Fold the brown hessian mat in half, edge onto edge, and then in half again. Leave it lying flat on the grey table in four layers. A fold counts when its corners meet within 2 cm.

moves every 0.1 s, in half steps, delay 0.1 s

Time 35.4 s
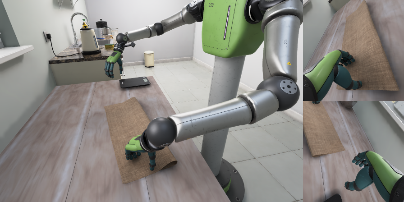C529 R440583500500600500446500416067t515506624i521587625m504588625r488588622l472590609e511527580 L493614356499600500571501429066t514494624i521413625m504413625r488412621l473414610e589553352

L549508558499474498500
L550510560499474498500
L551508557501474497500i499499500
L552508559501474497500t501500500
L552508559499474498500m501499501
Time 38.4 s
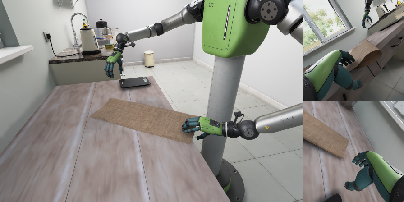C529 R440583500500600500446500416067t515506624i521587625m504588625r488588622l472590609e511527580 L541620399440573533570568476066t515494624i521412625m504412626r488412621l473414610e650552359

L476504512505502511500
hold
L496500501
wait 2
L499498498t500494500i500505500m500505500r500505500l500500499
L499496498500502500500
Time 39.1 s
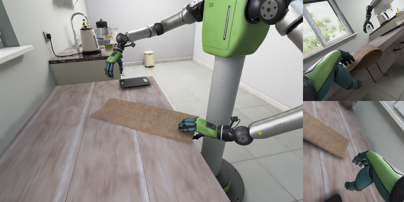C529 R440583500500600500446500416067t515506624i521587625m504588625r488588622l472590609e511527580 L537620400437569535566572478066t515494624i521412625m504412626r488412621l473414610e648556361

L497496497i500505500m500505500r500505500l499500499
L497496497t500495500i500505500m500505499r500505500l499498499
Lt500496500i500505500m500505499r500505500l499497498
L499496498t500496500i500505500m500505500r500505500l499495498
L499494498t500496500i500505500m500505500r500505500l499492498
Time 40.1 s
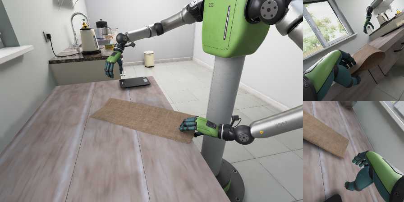C529 R440583500500600500446500416067t515506624i521587625m504588625r488588622l472590609e511527580 L538618399437569536566572477037t516480624i521428625m504428625r488428622l472410609e648554359

L504494499t499497500i500505500m500505500r500505500
L501496497t500497500i500505500m500505500r500505500
L501496497t500496500i500505500m500505500r500505500
L501494497t500496500i500505500m500505500r500505500
L504494499t500496500i500505500m500505500r500505500
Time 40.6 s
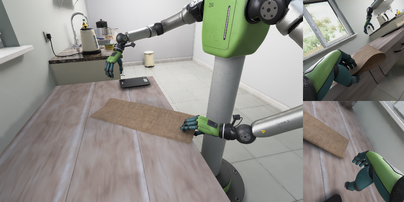C529 R440583500500600500446500416067t515506624i521587625m504588625r488588622l472590609e511527580 L538617399437569536566572477024t515475624i521436625m504436625r488436622l472410609e649552358

L504496499t500496500i500505500m500505500r500505500
L504496499t500496500i500506500m500505500r500505500
L504494499t500496500i500506500m500505500r500505500
L504496499t500496500i500506500m500505500r500505500
L504496499t500496500i500506500m500505500r500505500
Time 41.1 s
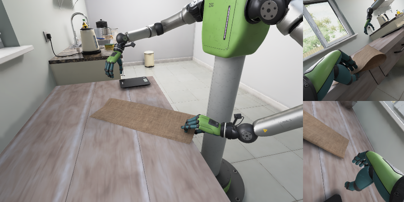C529 R440583500500600500446500416067t515506624i521587625m504588625r488588622l472590609e511527580 L539615398437569536566572477010t515469624i521444626m504443625r488443622l472410609e650551358

L502494499t500496500i500506499m500505500r500505500
L501494497t500496500i500507499m500505500r500505500
L501486497499500496500t500496500m500505500r500505500
L499476498495500491500t500495500m500505500r500505500
L496460501490502482500t500494499
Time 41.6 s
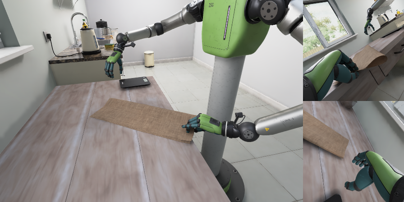C529 R440583500500600500446500416067t515506624i521587625m504588625r488588622l472590609e511527580 L540613398439571535567570476000t515465625i522451625m504450626r488450622l472410609e651548356

L496444501488504476500t500493499m500503499
L494432500487504473500t500495499i499502500
L492426502487502471500t500491497i499504499m500504498
L489424504487502471500t501484494i499508497m501505497
L487426504487502471500t502479492i499511496m501506497
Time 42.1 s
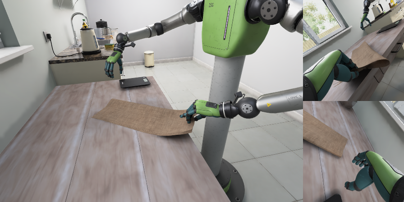C529 R440583500500600500446500416067t515506624i521587625m504588625r488588622l472590609e511527580 L539596398459587527581549467000t515464625i521450626m503452626r488453622l472410609e645529341

L482424503487502471500e448440460
L479420507487504471500
L469416514486504469500
L456418520486504469500
L440434529487504473500
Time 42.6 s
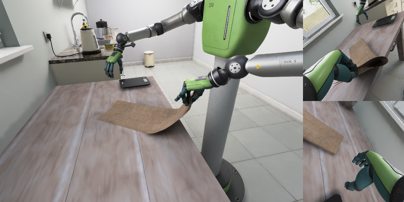C529 R440583500500600500446500416067t515506624i521587625m504588625r488588622l472590609e511527580 L532573401489598515590516460000t516463625i522451625m504453625r488453622l472410609e628525334

L423452536489504478500
L412474542493502485500
L407494544496500493500
L405504544497500497500
L407506544497500497500
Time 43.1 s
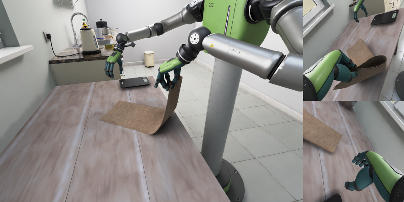C529 R440583500500600500446500416067t515506624i521587625m504588625r488588622l472590609e511527580 L512567411501600509591503458000t516463625i522451625m504453625r488453622l472410609e592542343

L409508543
L409510543497500499500
L409516543
L412526540499500498500
L416540539
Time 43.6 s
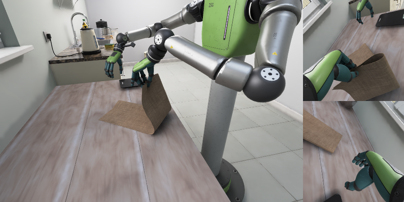C529 R440583500500600500446500416067t515506624i521587625m504588625r488588622l472590609e511527580 L487570422505600508591499458000t516463625i522451625m504454625r488453622l472410609e567545357

L421550537
L427562535498500501500
L434570529
L443570524
L450566522
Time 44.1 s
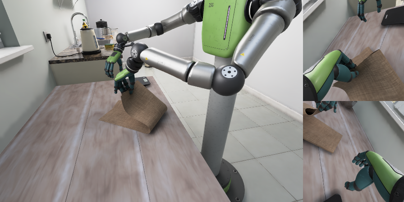C529 R440583500500600500446500416067t515506624i521587625m504588625r488588622l472590609e511527580 L466586432507600507590497457000t516463625i522451625m504454625r488453622l472410609e554549373

L461552516498498501500
L474538510
L487520504
hold
hold
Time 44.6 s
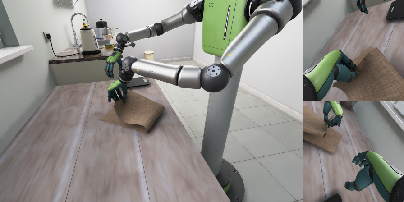C529 R440583500500600500446500416067t515506624i521587625m504588625r488588622l472590609e511527580 L458596435507600506591497458000t516463625i522451625m504454625r488453622l472410609e551550380

hold
L490504503
L481510508
L470516511
L466520511500498500500
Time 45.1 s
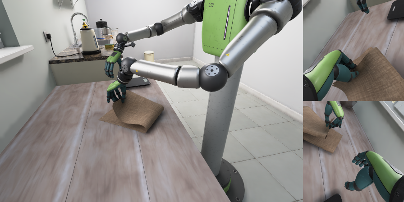C529 R440583500500600500446500416067t515506624i521587625m504588625r488588622l472590609e511527580 L456597436506600506591497458000t516463625i522451625m504454625r488453622l472410609e548549384

L464518513
L468516512
L472518511
L478518509
L481516508e483484520
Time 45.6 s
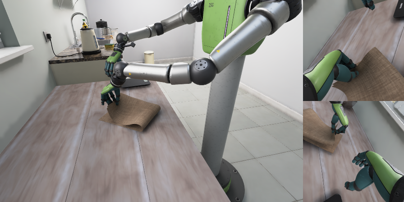C529 R440583500500600500446500416067t515506624i521587625m504588625r488588622l472590609e511527580 L447603439507600507591497459000t516463625i522451625m504454625r488453622l472410609e542547394

L487512506e485484513
L492506502e492492507
hold
hold
hold
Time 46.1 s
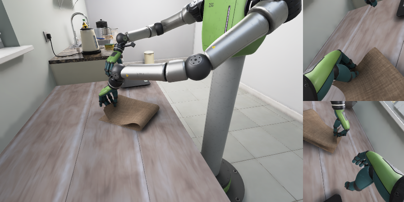C529 R440583500500600500446500416067t515506624i521587625m504588625r488588622l472590609e511527580 L445605441506600507591497459000t516463625i522451625m504454625r488453622l472410609e540545395

L496498501t501486495i498504498m500499499r499495502l500499500
L492496502t499510502i500480504m499475505r497474505l500493497e490486503
L490492503t500537501i500456502m499453503r498452503l500489495e488480502
L489486504t500548499i500446499m500451501r497450499l500491496e489480504
L489478505t500540496m501462495r501465496l501494497e486476502
L489470505498502501500i499478495e486470494
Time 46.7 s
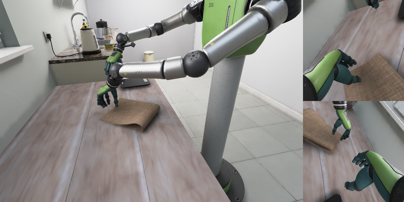C529 R440583500500600500446500416067t515506624i521587625m504588625r488588622l472590609e511527580 L442603441506600507591497459077t515499626i522408628m503407629r485405625l472402606e537540396

L500462500497512503500r502495498e489468478
L515458495499524503500r502497498l499494497e498474461
L539472484501540502500m500499500e513492446
L562490479501554502500e528508441
L575500473501562502500r500499500
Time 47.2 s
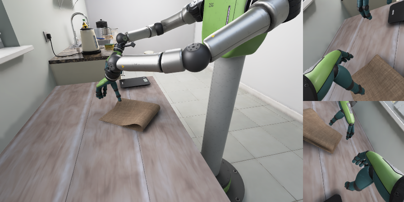C529 R440583500500600500446500416067t515506624i521587625m504588625r488588622l472590609e511527580 L450594439505600503575498434096t515512623i521395624m504393625r488394621l472397603e539536385

L575502473501564502500l500499499
L575504473501564502500
L575502473503562501500
L578502474503562501500
L578502474501564502500
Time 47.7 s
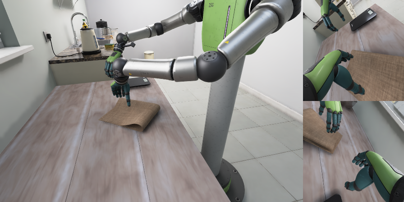C529 R440583500500600500446500416067t515506624i521587625m504588625r488588622l472590609e511527580 L470594432503600501526501403096t515512623i521395624m504393625r488393622l473399604e548540373

L575504473500564500500
L575504471500564500500
L570502474501558502500
L562502479501550502500
L547504483500540500500
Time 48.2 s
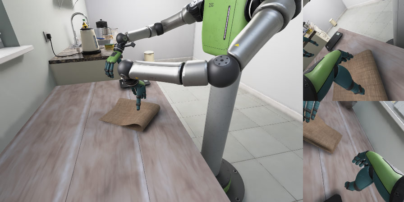C529 R440583500500600500446500416067t515506624i521587625m504588625r488588622l472590609e511527580 L489595425500600500471500404096t515512623i521395624m504393625r488393622l473399604e553541367

L530502489499526498500
L515500493499512498500
hold
hold
hold
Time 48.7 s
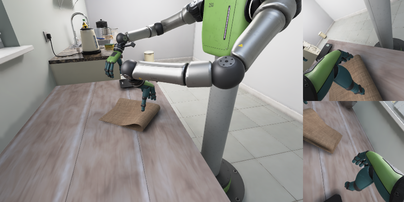C529 R440583500500600500446500416067t515506624i521587625m504588625r488588622l472590609e511527580 L493595423500600500459500409096t515512623i521395624m504393625r488393622l473399604e554541366

hold
hold
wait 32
L504514499
L508528498
L509542495
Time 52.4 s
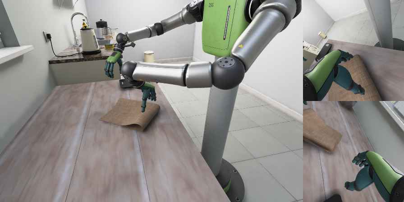C529 R440583500500600500446500416067t515506624i521587625m504588625r488588622l472590609e511527580 L494598423500600500459500409096t515512623i521395624m504393625r488393622l472397603e554542366

L507550496
L502548499
L493538504
L485524507
L481512508
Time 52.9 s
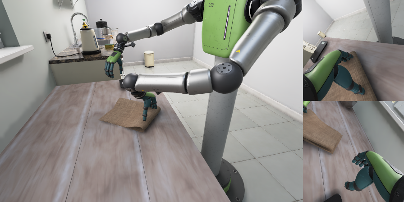C529 R440583500500600500446500416067t515506624i521587625m504588625r488588622l472590609e511527580 L493609423500600500460500408096t515512623i521395624m504393625r488393622l472397603e554546370

L487504506
hold
hold
hold
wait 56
L500510500
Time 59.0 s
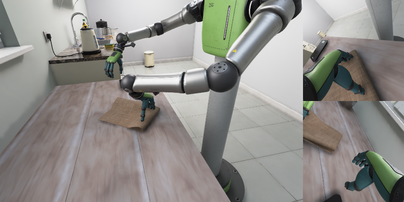C529 R440583500500600500446500416067t515506624i521587625m504588625r488588622l472590609e511527580 L492609424500600500460500409096t515512623i521395624m504393625r488393622l472397603e553546372

L502520499
L502524499
L502522499
L500514500
L500502500
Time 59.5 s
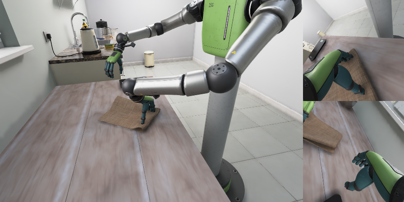C529 R440583500500600500446500416067t515506624i521587625m504588625r488588622l472590609e511527580 L492614424500600500460500408096t515512623i521395624m504393625r488393622l472397603e553547373

L500490500
L500472500e498484486
L500446500t501500500
L497430503500496500500
L485442519500474500500
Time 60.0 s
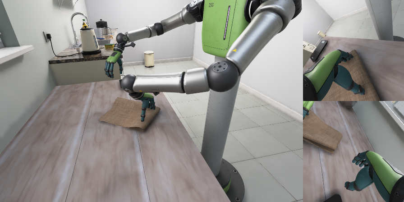C529 R440583500500600500446500416067t515506624i521587625m504588625r488588622l472590609e511527580 L492605424500600500460500408096t515512623i521395624m504393625r488393622l472397603e553543369

L471462536500452500500
L462482545500438500500t499500500
L460494548500434500500e504508501
L461500550501434502500e503506503
L459502550501432502500
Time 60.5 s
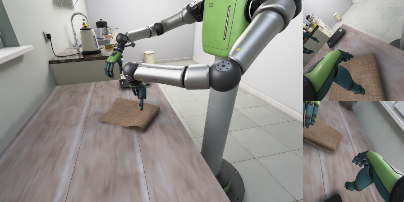C529 R440583500500600500446500416067t515506624i521587625m504588625r488588622l472590609e511527580 L482598435501600500515500401096t515512623i521395624m504393625r488393622l472397603e554544369

L459502550501432502500
L461500550499434503500
L461500550499434503500
L461502550501432502500
L459502550501432502500
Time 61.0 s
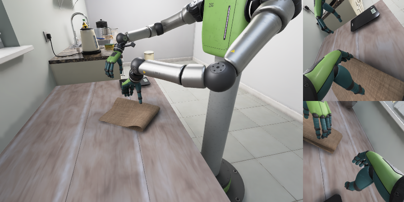C529 R440583500500600500446500416067t515506624i521587625m504588625r488588622l472590609e511527580 L472598448501600500566500425096t515512623i521395624m504393625r488393622l472397603e551548377

L462508547499436503500
L473530534498454501500
L485554519498476501500
L494560508498490501500
L499552503
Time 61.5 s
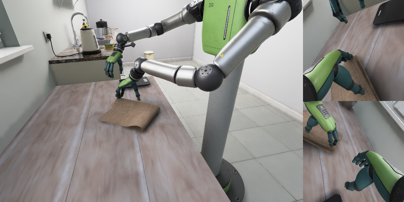C529 R440583500500600500446500416067t515506624i521587625m504588625r488588622l472590609e511527580 L465606457501600500591499459096t515512623i521395624m504393625r488393622l472397603e550554390

L500540500
L502532499
L500518500
L499506498t501500500
L501492497i501500500
